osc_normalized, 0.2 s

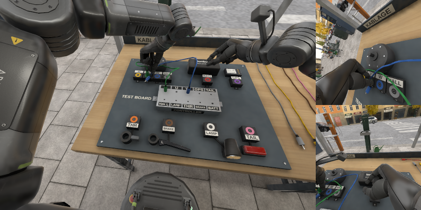R 573 -132 129, 12 66 -74, 99 -17 0, 2, tips 15 34 125, 16 59 126, 6 44 74, -10 40 66, -21 39 59. L 582 95 62, -26 13 -96, -68 -72 9, 0, tips 15 -41 126, 16 -54 126, 6 -44 74, -10 -40 66, -21 -39 60. Base. Camera 150 9 418, 56 9 -82, 12 -99 -2

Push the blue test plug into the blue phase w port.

[0.000, 0.000, 0.000, 0.000, 0.000, 0.000, 0.96, 0.000, 0.000, 0.000, 0.000, 0.000, 0.000, 0.000, 0.000, 0.000, 0.000, 0.000, 0.000, 0.000, 0.000, 0.000, 0.000, 0.000, 0.000, 0.000, 0.000, 0.000, 1.00, 0.004, -0.057, -0.019, 0.009, 0.058, -0.030, 0.000, 0.000, -0.018, 0.000, 0.000, -0.012, 0.006, 0.000, -0.013, 0.000, 0.000, 0.000]
